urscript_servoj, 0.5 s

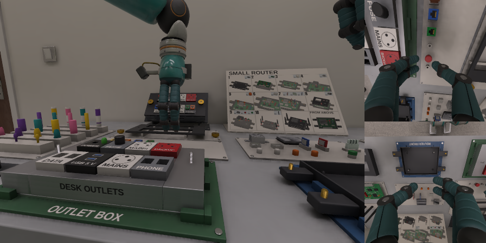R joints 127 85 -65 117 118 -104 -24, 414 -231 216, 0 0 -100, 0 100 0, 30, tips 0 -24 146, 12 23 147, -12 23 147. L joints 140 49 -107 91 -62 73 60, 525 69 74, -5 0 -100, 100 -2 -5, 25, tips 0 22 146, 12 -20 147, -12 -20 146. Torso joints 358. Base. Camera 184 10 133, 98 11 -16, 11 -99 0
servoj([2.2226, 1.4864, -1.1271, 2.0446, 2.0539, -1.8232, -0.4173]) # right
rq_move(193) # right
set_thumb([0.000, -0.024, 0.146]) # right
set_index([0.012, 0.023, 0.147]) # right
set_middle([-0.012, 0.023, 0.147]) # right
servoj([2.4515, 0.8628, -1.8706, 1.5960, -1.0750, 1.2751, 1.0497]) # left
rq_move(204) # left
set_thumb([0.000, 0.022, 0.146]) # left
set_index([0.012, -0.020, 0.147]) # left
set_middle([-0.012, -0.020, 0.146]) # left
set_torso([0.358])
set_base([0.000, 0.000, 0.0000])

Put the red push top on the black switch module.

servoj([2.2218, 1.4871, -1.1270, 2.0445, 2.0542, -1.8221, -0.4182]) # right
servoj([2.4010, 0.8093, -1.8822, 1.5560, -1.1047, 1.2278, 1.0790]) # left
rq_move(203) # left
set_base([0.000, 0.000, 0.0002])
